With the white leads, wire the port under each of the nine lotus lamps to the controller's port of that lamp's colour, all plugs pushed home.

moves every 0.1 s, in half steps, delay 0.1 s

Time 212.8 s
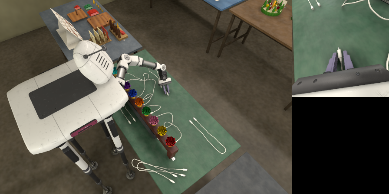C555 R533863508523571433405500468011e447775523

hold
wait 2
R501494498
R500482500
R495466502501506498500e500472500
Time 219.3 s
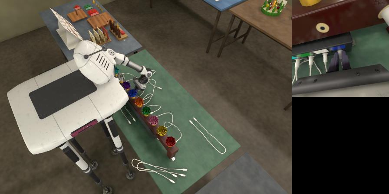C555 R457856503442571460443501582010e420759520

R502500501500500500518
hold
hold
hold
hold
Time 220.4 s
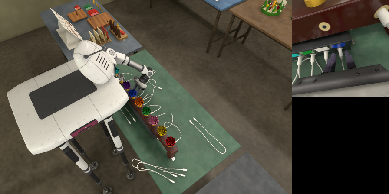C555 R460853505443570457441502581028e421759520

R517470510487472502500
R516470512489468503500
R521468512490464501500
R524466511490464501500
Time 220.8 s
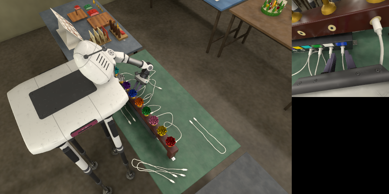C555 R464847507452566442427507568028e420759519

R525464512490464501500
R529464514492462502500
R531468515492462502500e490496497
R531470515494462503500e490496497
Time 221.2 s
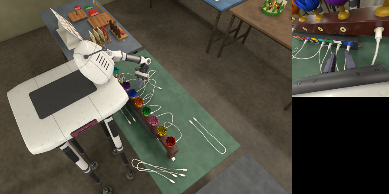C555 R469839510470561427411510545028e416760519

R531472515494462503500e489496496
R531476515494462503500
R532478516494464503500
R532480516495464502500
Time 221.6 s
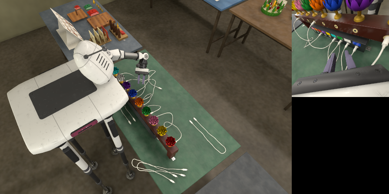C555 R477833514493557418401509514028e414759518

R533484519496462503500
R535486520498460503500
R539490520499462502500e487494495
R539496520499462502500e489496496
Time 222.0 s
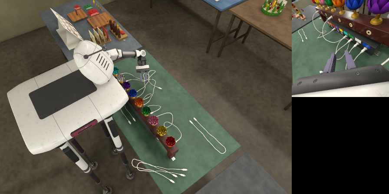C555 R483830517513555417401507489028e411759517

R539502520501462503500e487496495
R538508519503462504500e485498494
R537512521502462505500e485498494
R536518518502462505500e485500494
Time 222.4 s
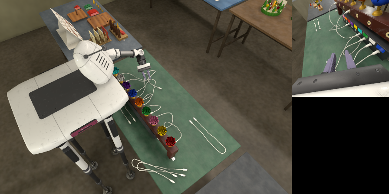C555 R492830522534556424408505462028e408758516

R536526518503462504500e485500494
R533534519504462505500
R531538518506462506500
R529540514505464507500
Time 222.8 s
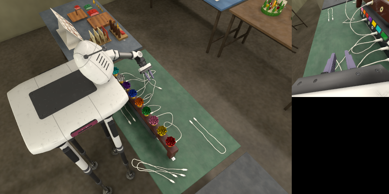C555 R499835526551559438422502438028e406759515

R523538513504464509500
R517534510506466510500
R514532508506470510500
R512532507506474510500
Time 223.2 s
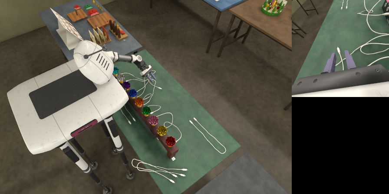C555 R504843529562565455441500419028e404758514

R513532505506480510500
R510528503505488507500
R506522501503494504500
R503516499
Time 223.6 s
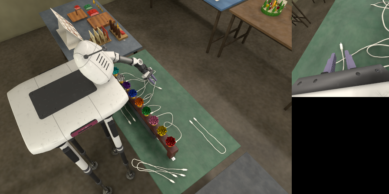C555 R507850530563570467454500411028e406756515

hold
R503502499502500501500
hold
R500500500
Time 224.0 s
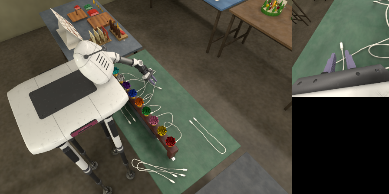C555 R508852530563571468455500411028e407756515

hold
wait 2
R505504496
R513508489e513500505
R522516480498502499500e520508509
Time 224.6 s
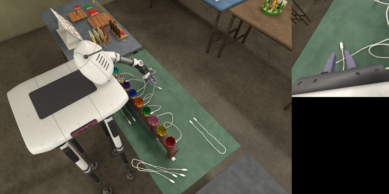C555 R508853529563571468455500411028e408756515

R529524477498504499500
R530530480500504500500
R526528482500504500500
R519526486
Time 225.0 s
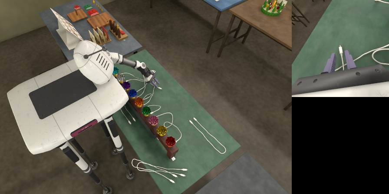C555 R513857526562571466453500412028e413760517

R514522492
R509516496
R504512497
R501508498
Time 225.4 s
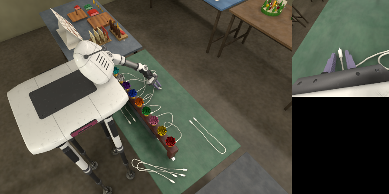C555 R517862523562571465452500413028e416764519

R501506498
hold
R501506498500500500471
hold
hold
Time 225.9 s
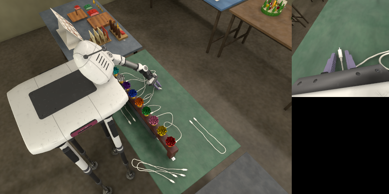C555 R517863523562570466452500412028e416764519

hold
hold
hold
hold
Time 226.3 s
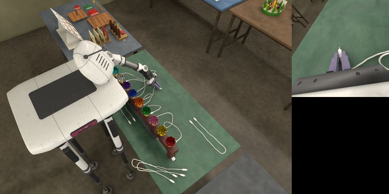C555 R517863523562570466452500413009e416764519

hold
R503494499500502500500
R503482499498504499500
R504466497495510497500
R503456495491516492500
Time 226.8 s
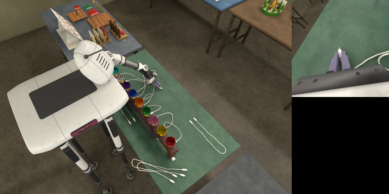C555 R517860523562570463450499414010e416764519

R500452491490524490500
R499454490489530487500e503514502
R493452487488532484500
R488450484488534484500
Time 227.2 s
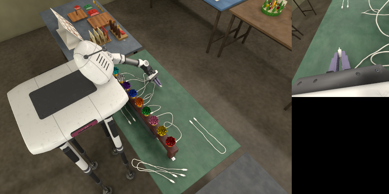C555 R517849521558560445432498427010e415766519

R483448481489534487500
R479448477491536488500
R476452477491536491500
R474458476492538493500
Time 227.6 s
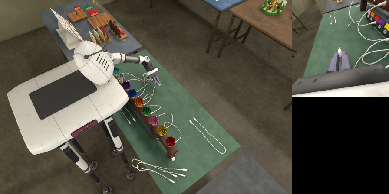C555 R513839517548551429417501444010e415768519

R474462476494538494500e528488507
R475466475496538495500
R474470474497538496500
R472472473499538497500
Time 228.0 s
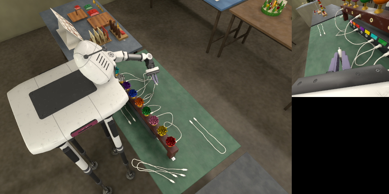C555 R508831511528547416405503469010e420766520

R469476473502538497500
R467480472502540497500
R468484471505540496500e518482501
R470490472506538497500e521476500
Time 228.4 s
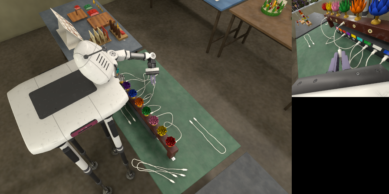C555 R501826504502548412400506502010e425762521

R470494472507536495500
R470496472507536495500
R470500472509538496500
R470502472512538495500
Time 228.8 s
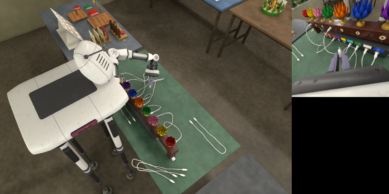C555 R495825499482553417404508526010e427759521

R467504472512536495500e511476497
R467508472510536494500e509474496
R468512475511536497500
R472514477511536497500
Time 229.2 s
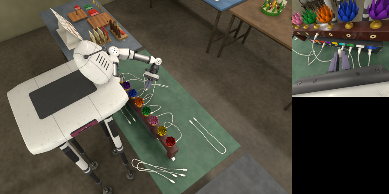C555 R487826492461561431417508555010e430753520

R474512481511536497500
R477512485511534497500
R480514486513530498500
R485516487513528498500
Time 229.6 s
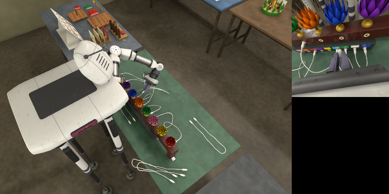C555 R482829489448566446431505573010e432752520

R485516487511522497500
R482516487508516498500
R484514491505510498500e501492498
R490512494e501494498
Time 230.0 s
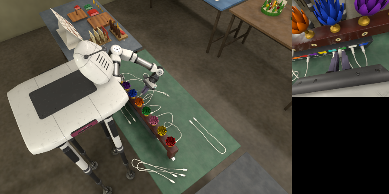C555 R479832486442571460443500582010e434750520

R495506497
R497502496
hold
hold
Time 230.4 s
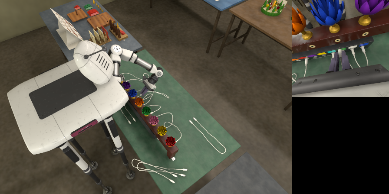C555 R478833485441571461444500583010e434749519

hold
R495498497
R489498491
R487496490501500498500
R487496490
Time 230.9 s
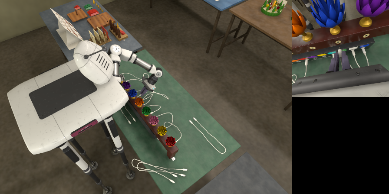C555 R476833484442571461444500583010e433749519

R487496490
R487498490
R486498492
R488500493
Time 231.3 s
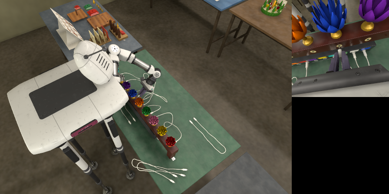C555 R474833482442572461444500583010e430748519

R490500494
R489500491
R487500490
R485500489
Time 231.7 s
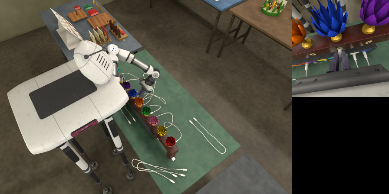C555 R472832481442572461444500583010e428747518

R482500487
R482500487
R478500486
R473500483
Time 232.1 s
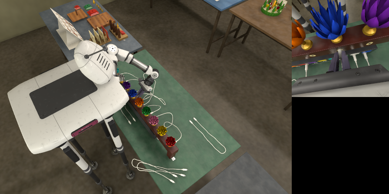C555 R471833480444573462444500583010e426746518

hold
hold
R485500489
R492498493
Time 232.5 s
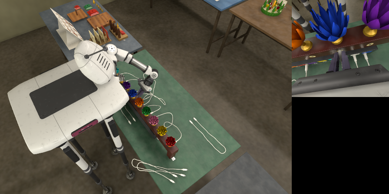C555 R470833480444574462444500583010e425746517

R498498499
R503498502
R505498503
R507500504
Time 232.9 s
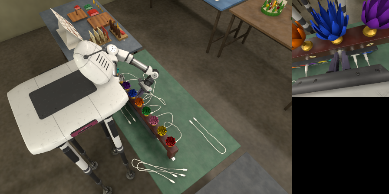C555 R470833480442571461444500583010e427748518

hold
hold
R500500500500500500500
hold
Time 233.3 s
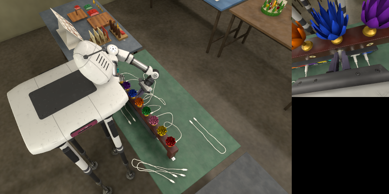C555 R470833480441571461444500583010e427748518

hold
hold
R502500501500500500518
hold
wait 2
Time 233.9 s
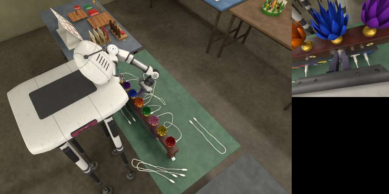C555 R470833480441571461444500583010e427748518

hold
hold
R503498502
R510492506501498498500
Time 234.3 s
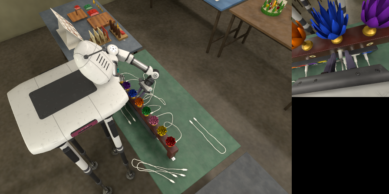C555 R470833480441571461444500583028e428748518

R519484511500496500500
R529474514495492504500
R539468513490486506500
R543470508486476508500
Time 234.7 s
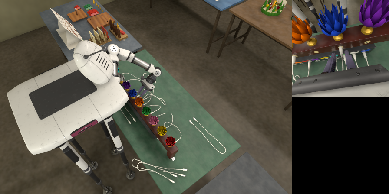C555 R475828482442569457440501580028e429748518

R542474503485470510500
R539480499484468512500
R538486494486466513500e509514505
R535490490487466511500e507512504
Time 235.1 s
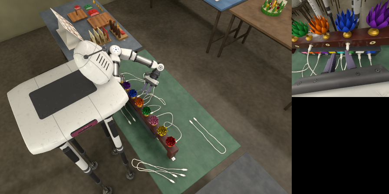C555 R484823483449559437424504565028e432751520

R535492487489466512500
R537494484489466512500
R537496484490466513500
R538496482490466513500
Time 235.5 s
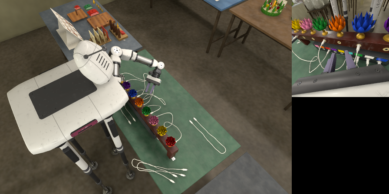C555 R492821480462549421410501543028e433754521

R538496482492466514500e499510502
R539498480492466514500e497506501
R540498479492464514500e497508501
R541498480494464515500e491502500
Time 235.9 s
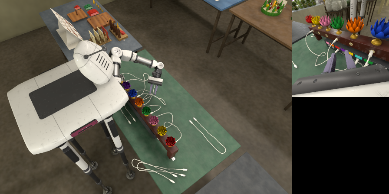C555 R501821476479541411402493519028e433757521

R541496480494464515500e491502500
R544496479495466513500e491502500
R547496478495466513500e491500500
R549496477495464513500e494496499
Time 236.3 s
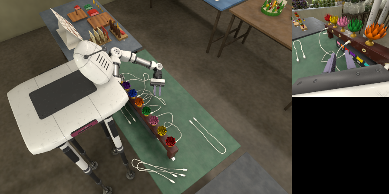C555 R512820471502535406402481491028e431757521

R549496477497464514500e492492498
R548496479497464514500
R550496480497464514500
R552498481497464514500
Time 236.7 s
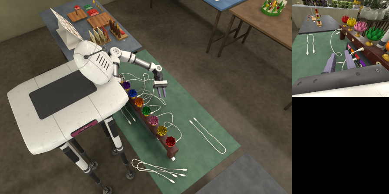C555 R521819467520534408409471469028e431756521

R550498480497466514500
R550500480496466516500e505488498
R549502482496466516500e510486499
R547502481496466516500
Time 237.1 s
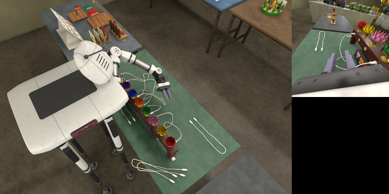C555 R534819463541535416426459447028e432754520

R546504480495466518500
R543506481495466520500
R542506482496468519500
R543506481495468518500
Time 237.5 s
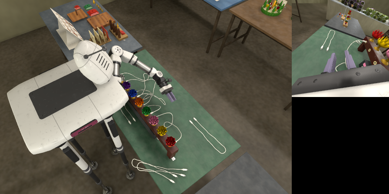C555 R543821459556539427448448432028e435752520

R543508481494468519500
R542508482494468519500
R540508481495468520500
R540510481495468520500
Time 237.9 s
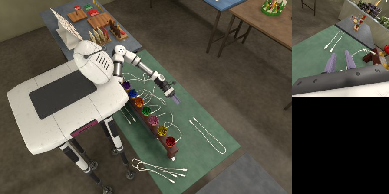C555 R551822456565544438470439426028e440751520

R539510480495468518500
R539510480495468518500
R540510479494468519500
R540510479494468519500
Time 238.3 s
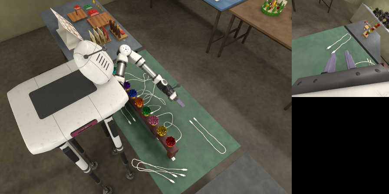C555 R560824451571551452497434425028e450749519

R537510479494468519500
R533510482495470518500e553500488
R529508484497476514500e545502489
R525506489498480512500e543500485
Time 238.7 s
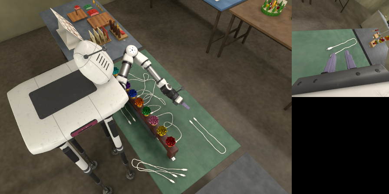C555 R568827447573559466523432430028e462748517

R519504490499484511500
R514502492499490506500
R507502495498494503500
hold
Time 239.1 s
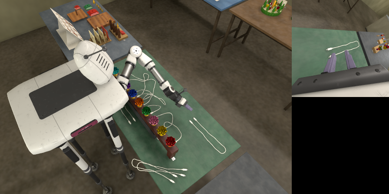C555 R572828445572564472535433435028e470748514

hold
hold
B499496500
B499487500
B499478500
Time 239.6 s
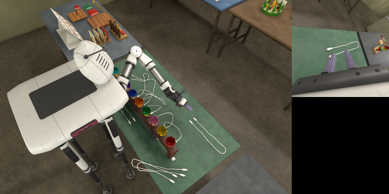C555 R572828445572564472535432435028e470748513

B499471500
B499469500
B499471500
B499478499
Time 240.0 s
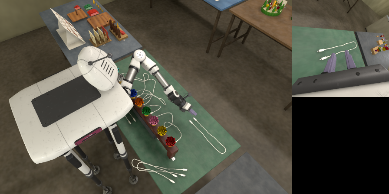C555 R580828433572564473535433435028e478748501

B499488499
hold
hold
hold
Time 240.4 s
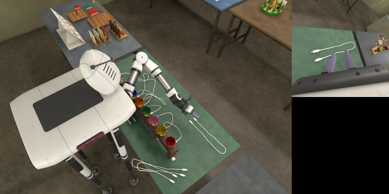C555 R581828430572564472535433435028e480748498

hold
hold
hold
hold
R505504498498494503500
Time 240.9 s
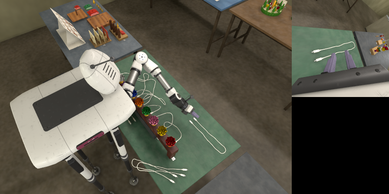C555 R581828430572564472535433435028e480748499

R509510496497490505500
R514514492497484510500
R518520492495480513500
R519526490495476518500
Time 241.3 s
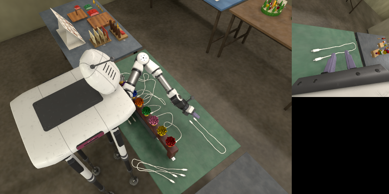C555 R583830429571566476542433439028e483749498

R518532489494472522500
R517530491495472525500
R514530492497474526500
R512530491499474527500
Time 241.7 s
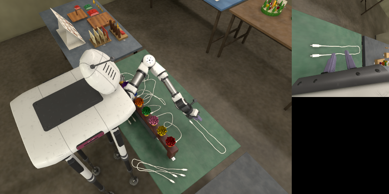C555 R587836427564576486563439452028e494749492

R512528491500472528500
R508524493502474529500e546518471
R506522494502474529500e541530475
R503520495503474527500
